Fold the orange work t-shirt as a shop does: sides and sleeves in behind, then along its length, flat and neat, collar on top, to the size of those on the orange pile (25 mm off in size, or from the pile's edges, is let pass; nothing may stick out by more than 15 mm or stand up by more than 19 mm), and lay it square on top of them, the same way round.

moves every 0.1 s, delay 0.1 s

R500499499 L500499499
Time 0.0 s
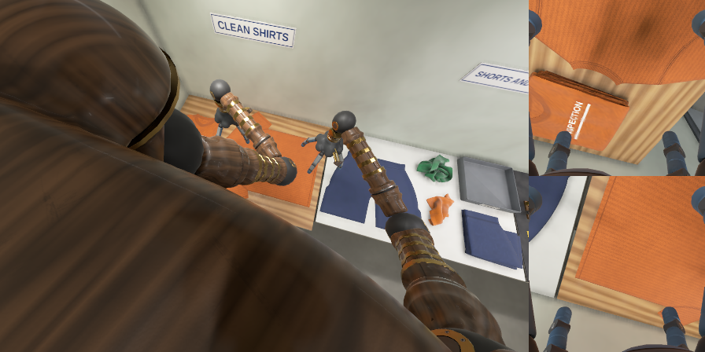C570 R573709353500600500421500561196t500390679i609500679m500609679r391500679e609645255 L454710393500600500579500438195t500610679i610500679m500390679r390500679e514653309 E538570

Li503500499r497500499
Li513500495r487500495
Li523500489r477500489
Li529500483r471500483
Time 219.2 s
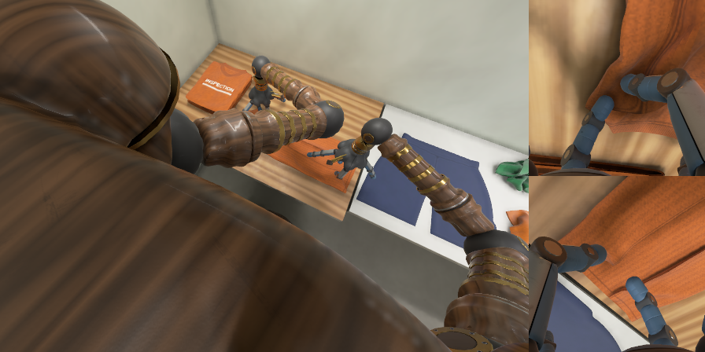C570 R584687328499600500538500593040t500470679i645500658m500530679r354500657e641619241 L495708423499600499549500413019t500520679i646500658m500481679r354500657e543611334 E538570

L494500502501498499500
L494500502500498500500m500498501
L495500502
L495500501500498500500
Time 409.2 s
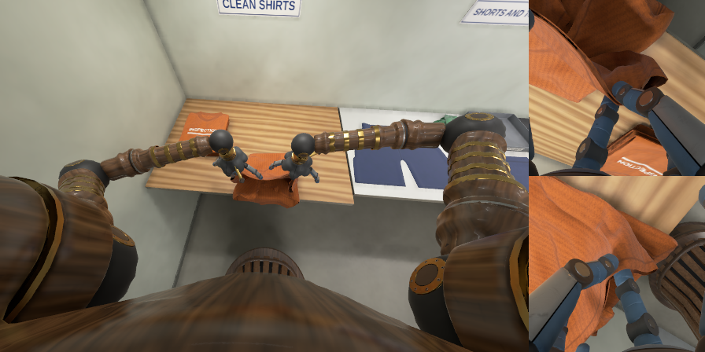C560 R535685361504598517468518407000t500489682i616500677m501507683r384500676e628583326 L466685365507598517469519407000t500506681i616500677m497490683r373500672e364615315 E505560

R500480517498500501500 L499480517498500501500
R500481517498500501500 L499481517498500500500
R500482518498500502500 L499482518498500500500
R500483518 L499483519498500501500
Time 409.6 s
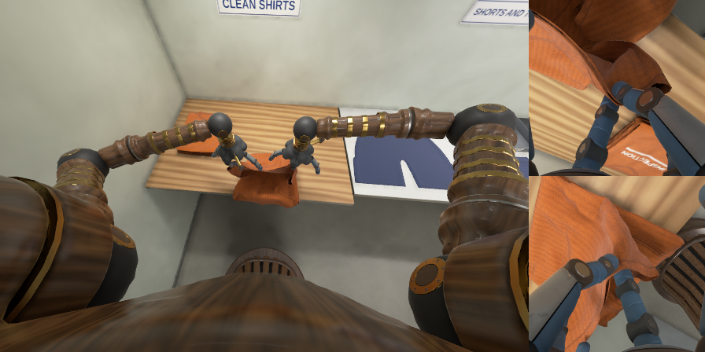C560 R534676368502599514468514406000t500489682i616500677m501507683r384500676e628577327 L466676373507599514469515406000t500506681i616500677m497490683r373500672e366609321 E505560

R500485517499500501500 L499485518
R500485517498500501500 L499486517499500500500
R500486516498500501500 L499486516498500500500
R501488515499500501500 L499487515e506488512
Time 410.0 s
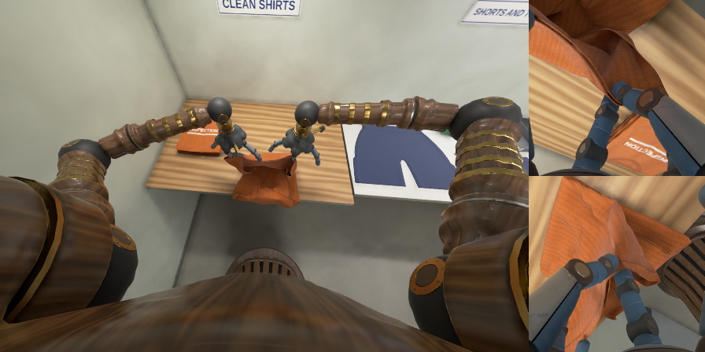C560 R534670376500599511468511406000t500489682i616500677m501507683r384500676e627574328 L465670381506599511469512406000t500506681i616500677m497490683r373500672e368605326 E505560

R501490513499500501500 L499490513499500500500
R500491511e497495503 L500490511
R500492509500500501500e495495504 L500492509
R500493507 L500494506500500501500
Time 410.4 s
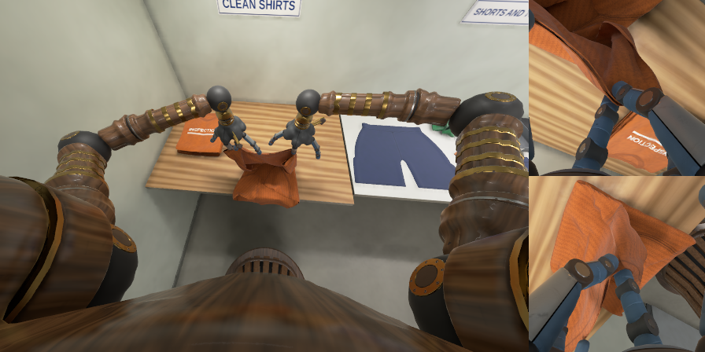C560 R534666382499600510468509406000t500489682i616500677m501507683r384500676e626572329 L465666387506599509469511406000t500506681i616500677m497490683r373500672e370601330 E505560

L500496503
R501498500500500500500 L500498501500500500500
L500499499
hold
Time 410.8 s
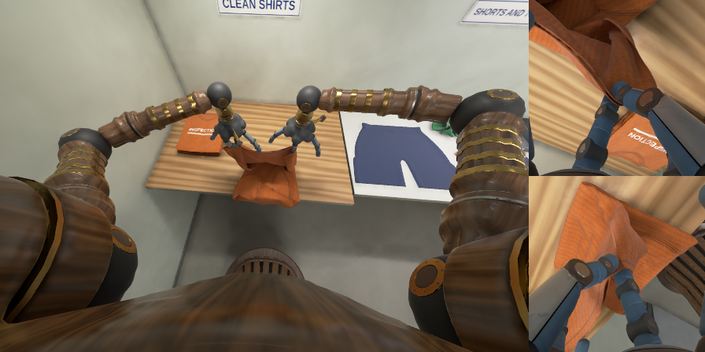C560 R534664384498600509468508406000t500489682i616500677m501507683r384500676e625570329 L465664389505599509469510406000t500506681i616500677m497490683r373500672e371599331 E505560

hold
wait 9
B502500500
B508500500
B516500500
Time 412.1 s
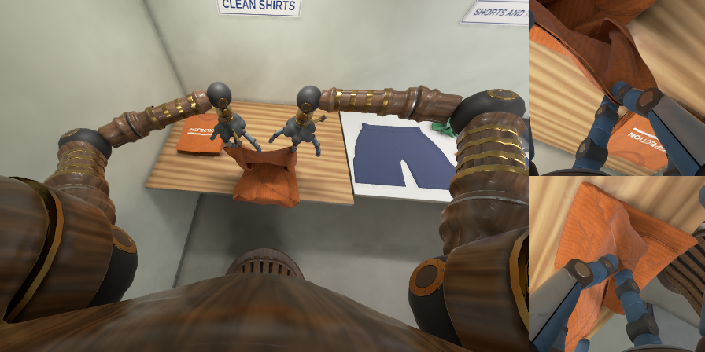C560 R534664384498600510468509406000t500489682i616500677m501507683r384500676e625570329 L465664389505599509469510406000t500506681i616500677m497490683r373500672e371600331 E505560

R500501501 B523500500
L501501502499500500500 B528500500
B533500500
B537500500
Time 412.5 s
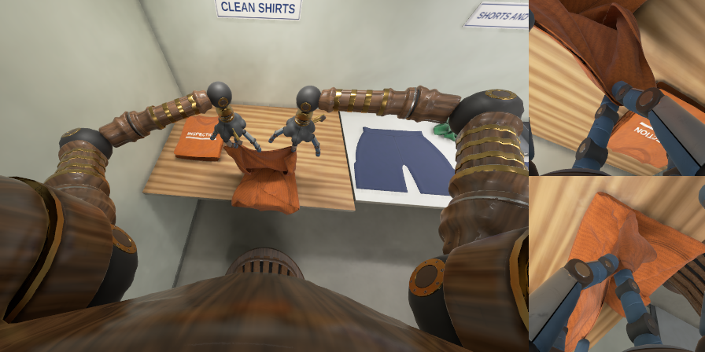C560 R534665384498600509468508406000t500489682i616500677m501507683r384500676e625571328 L465665390505600508469510406000t500506681i616500677m497490683r373500672e371600330 E505560

B540500500
B541500500
B540500500
B538500499
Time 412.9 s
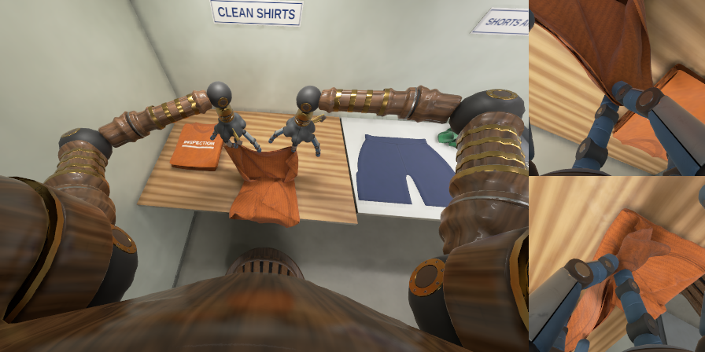C560 R534664384498600509468508406000t500489682i616500677m501507683r384500676e625570327 L465664389505600508469510406000t500506681i616500677m497490683r373500672e371599329 E505560

B536500499
B532500500
B527500500
B520500500
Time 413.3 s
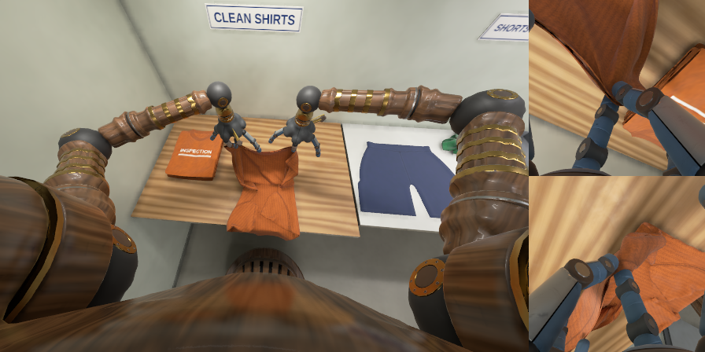C560 R534665383498600509468508406000t500489682i616500677m501507683r384500676e625570327 L465664388505600508469509406000t500506681i616500677m497490683r373500672e370599329 E505560

B514500500
hold
hold
hold
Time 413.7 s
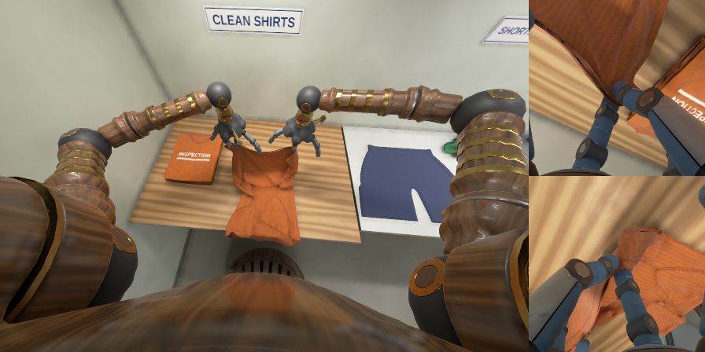C560 R534665383498600509468508406000t500489682i616500677m501507683r384500676e625570328 L465664388505600508469509406000t500506681i616500677m497490683r373500672e370599330 E505560

hold
hold
hold
hold
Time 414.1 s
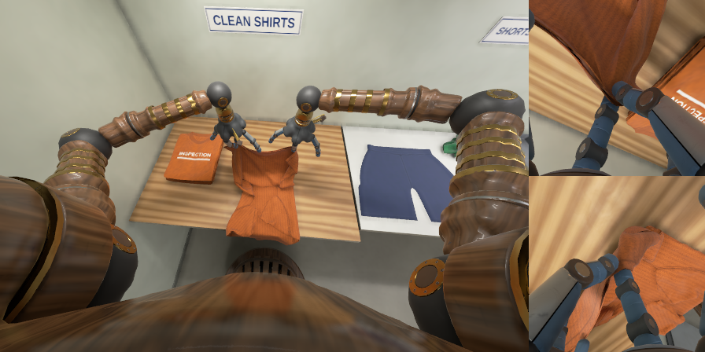C560 R534664384498600509468508406000t500489682i616500677m501507683r384500676e625570330 L465664389505600508469510406000t500506681i616500677m497490683r373500672e371599331 E505560

hold
hold
R501501502 L500500503
R501503508 L500503508
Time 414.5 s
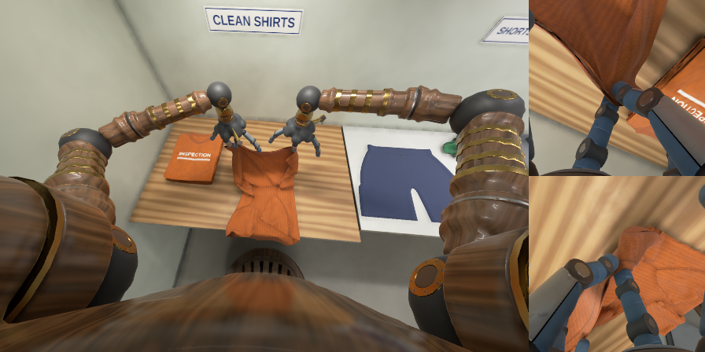C560 R534664384498600509468508406000t500489682i616500677m501507683r384500676e625570329 L465664389505600508469510406000t500506681i616500677m497490683r373500672e371599331 E505560

R501505512 L501505511
R502505513 L501506513
R502506515501500500500 L501506515501500500500
R502507517 L501506517
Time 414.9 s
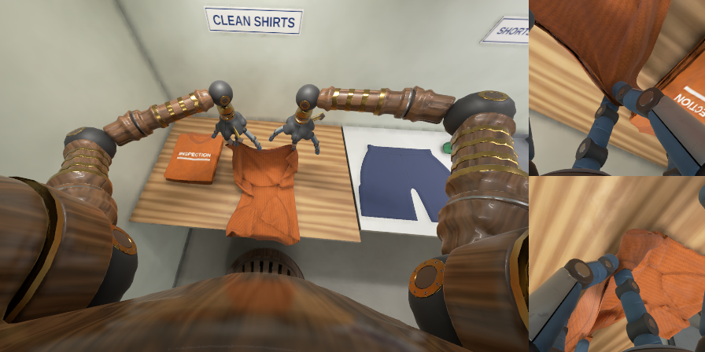C560 R535667390499600509468508406000t500489682i616500677m501507683r384500676e623572330 L465667395505600508469509406000t500506681i616500677m497490683r373500672e373600333 E505560

R502508518 L501507518
R502508519501500500500e489505507 L501509520501500500500e511499509
R503510521e488505507 L501510522
R503511523 L501511523
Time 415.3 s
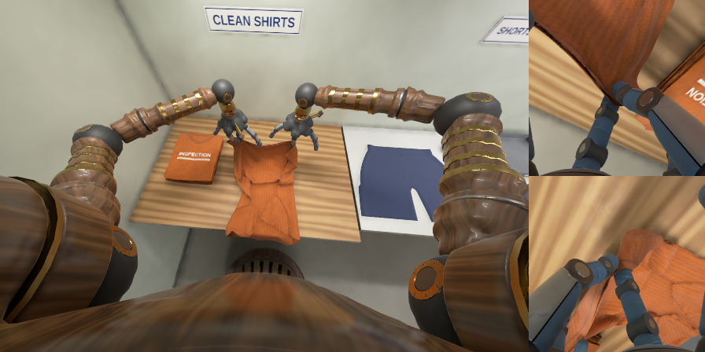C560 R536671399499600510468509406000t500489682i616500677m501507683r384500676e620574332 L466671404505599509469510406000t500506681i616500677m497490683r373500672e377600335 E505560

R503513523501500500500 L501513523502500500500
R503515523502500500500 L502515523
R503516523 L502516523
R503518522 L501517523
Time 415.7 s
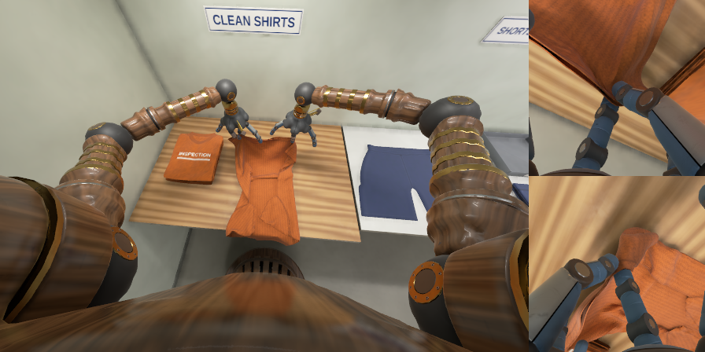C560 R537678409499599511468510406000t500489682i616500677m501507683r384500676e615578335 L466678415505599510468511406000t500506681i616500677m497490683r373500672e383602339 E505560

R503519522e481512508 L501518523502500499500e518504508
R503520522502500500500 L502520522e518504508
R503521521 L501521521
R502522520 L501522520
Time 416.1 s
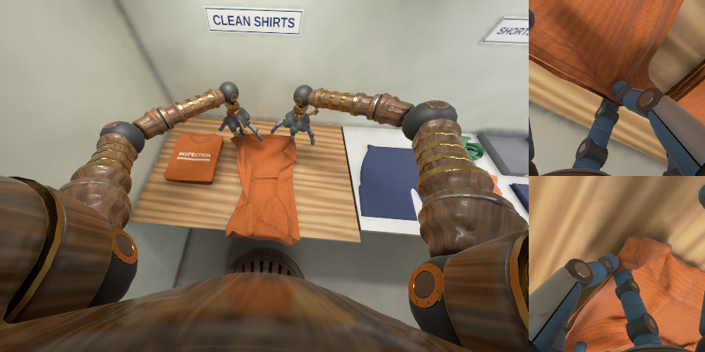C560 R538687420499599511468510406000t500489682i616500677m501507683r384500676e608584337 L467687425506599510468512406000t500506681i616500677m497490683r373500672e390603342 E505560

R502521519502500499500 L502521519502500500500
R503521518 L502520519
R503520518 L501520518
R503519517 L501519517502500500500
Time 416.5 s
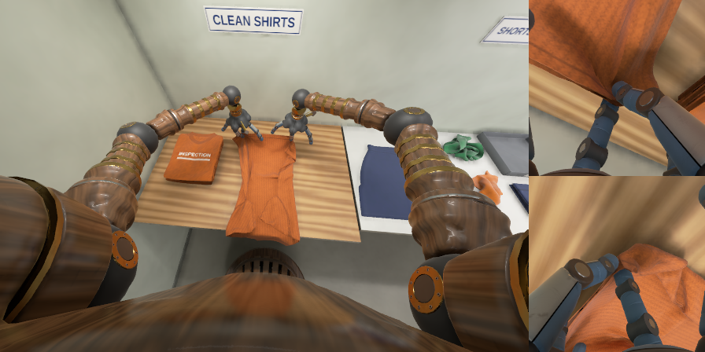C560 R539697429499599512468511406000t500489682i616500677m501507683r384500676e599591340 L467697434506599511468513406000t500506681i616500677m497490683r373500672e398607344 E505560

R503517516502500500500 L502518516
R502516515 L502516515
R502514514 L502514514e526500508
R502513512 L501512513
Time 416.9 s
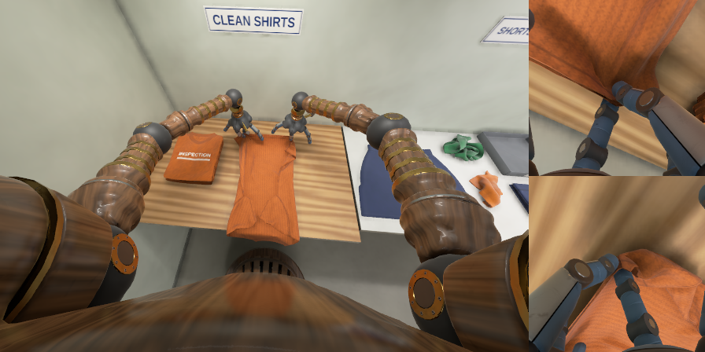C560 R540705437499599513468512406000t500489682i616500677m501507683r384500676e590596341 L468705442507599512468513406000t500506681i616500677m497490683r373500672e408609347 E505560

R502511511 L501510512
R501510509 L501510510502500500500
R501508508 L501508507
R501505506 L501506505
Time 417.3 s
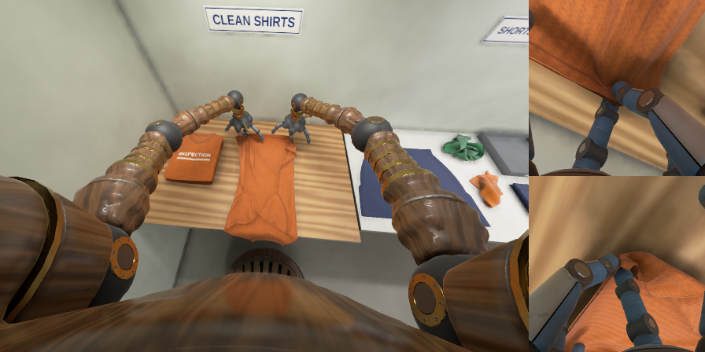C560 R541710442499599513468512406000t500489682i616500677m501507683r384500676e580601342 L468710448507599513468514406000t500506681i616500677m497490683r373500672e416609349 E505560

R501502502 L501502503
R501500499
R500498498501500500500
hold
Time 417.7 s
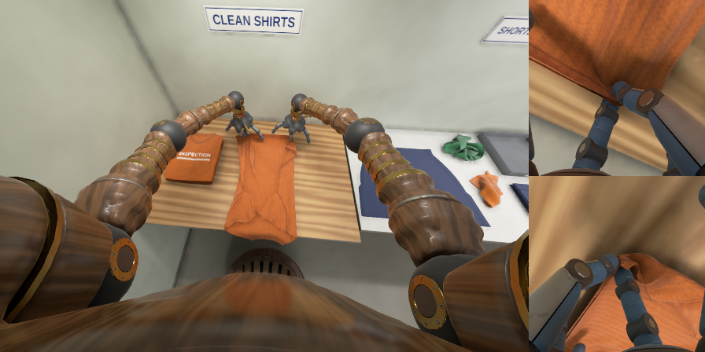C560 R541712444499599513468513406000t500489682i616500677m501507683r384500676e575602342 L468712449507599513468515406000t500506681i616500677m497490683r373500672e420610349 E505560

L500499498
L500499498
hold
hold
R501498496 L501497498
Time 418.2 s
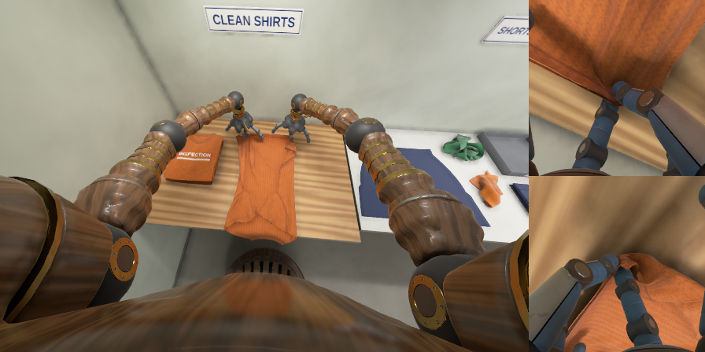C560 R541712444499599514468513406000t500489682i616500677m501507683r384500676e576602342 L468712449507599513468515406000t500506681i616500677m497490683r373500672e420610349 E505560

hold
hold
L500499498
R500498498
hold
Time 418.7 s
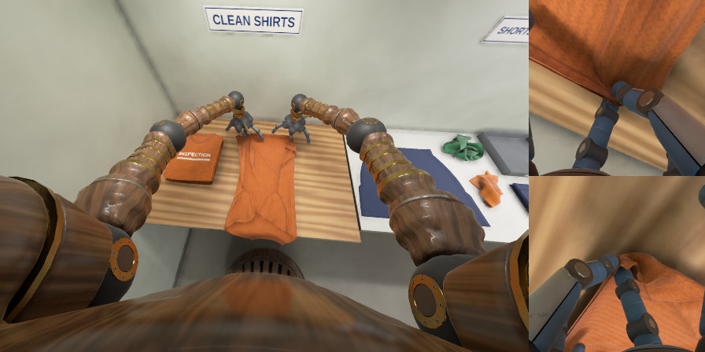C560 R541712443499599514468513406000t500489682i616500677m501507683r384500676e576602342 L469712449506599514468515406000t500506681i616500677m497490683r373500672e419610349 E505560

hold
hold
R500498495 L500498496 B502500500
R500498492e499498501 L500498492 B505500500
R500499490 L499499490 B508500500
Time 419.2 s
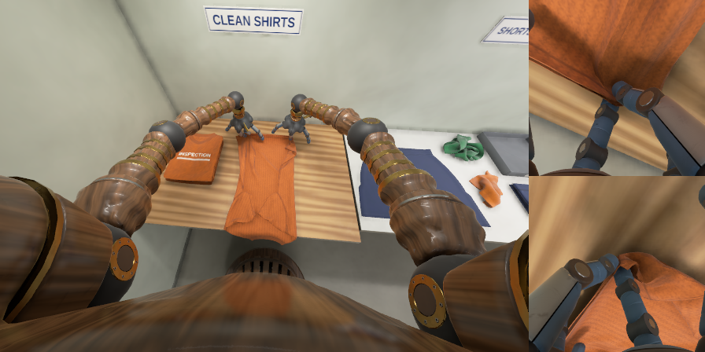C560 R541711443499599514468513406000t500489682i616500677m501507683r384500676e577602342 L469711449507599514468515406000t500506681i616500677m497490683r373500672e419610349 E505560

R500499488 L499500489 B511500500
R499499487 L499500487 B513500500
R500499487 L499499486 B513500500
R499499486 L499498487 B512500500
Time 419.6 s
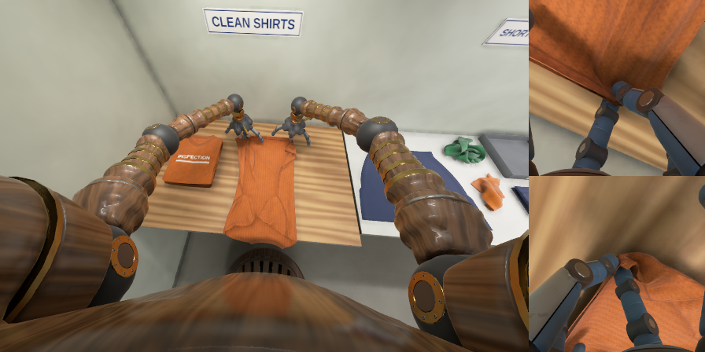C560 R541712438499599514468513406000t500489682i616500677m501507683r384500676e583600340 L468712444506599514468515406000t500506681i616500677m497490683r373500672e413612346 E505560

R500498487 L499498488 B511500500
R500497489 L500498489e499499500 B508500500
R500498493 L500499493 B505500500
L500498496
